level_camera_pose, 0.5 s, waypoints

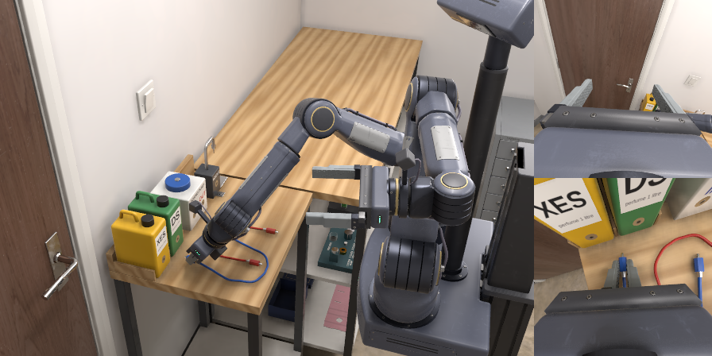R -194 1069 1199, -50 81 30, 51 0 86, 13. L 84 607 840, -99 7 15, 14 -9 99, 110. Base. Camera 1103, 0 56 83, 100 0 0
R452767550450581530551500586013 L521652460401507515514491599110 B500500500

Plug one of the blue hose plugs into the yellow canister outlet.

R442763543444581519532500595000
